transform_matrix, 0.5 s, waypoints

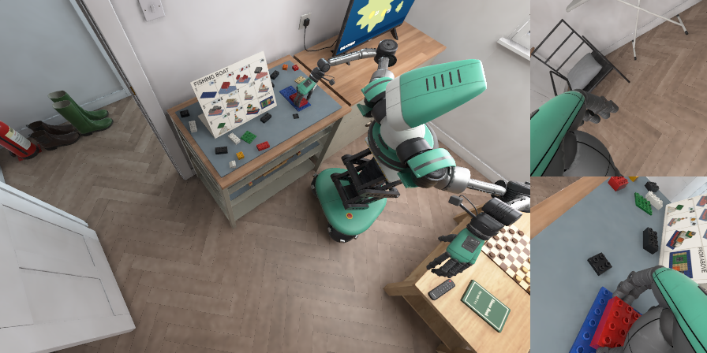R 340 -449 42, 1 -2 -100, 94 34 1, 57, tips 15 11 125, 24 83 125, 7 83 125, -10 43 56, -22 42 51. L 244 501 265, 0 1 -100, -77 -64 0, 96, tips 15 12 123, 21 -106 124, 4 -106 125, -13 -107 122, -28 -104 102. Base. Camera 865 476 1054, -16 -44 -88, -96 26 4
right matrix: -0.337 0.942 0.013 0.340 0.941 0.337 -0.020 -0.449 -0.023 0.006 -1.000 0.042; gripper: 0.057; thumb: 0.015 0.011 0.125; index: 0.024 0.083 0.125; middle: 0.007 0.083 0.125; ring: -0.010 0.043 0.056; little: -0.022 0.042 0.051
left matrix: 0.637 -0.771 0.001 0.244 -0.771 -0.637 0.006 0.501 -0.004 -0.004 -1.000 0.265; gripper: 0.096; thumb: 0.015 0.012 0.123; index: 0.021 -0.106 0.124; middle: 0.004 -0.106 0.125; ring: -0.013 -0.107 0.122; little: -0.028 -0.104 0.102
base: 0.000 0.000 0.000

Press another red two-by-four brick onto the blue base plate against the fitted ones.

right matrix: -0.335 0.942 0.005 0.340 0.942 0.335 -0.015 -0.449 -0.015 0.000 -1.000 0.022; gripper: 0.043; thumb: 0.019 0.053 0.113; index: 0.023 0.063 0.122; middle: 0.006 0.062 0.120; ring: -0.010 0.043 0.057; little: -0.021 0.042 0.051
left matrix: 0.637 -0.771 0.001 0.244 -0.771 -0.637 0.009 0.499 -0.006 -0.006 -1.000 0.265
base: 0.001 0.000 0.000
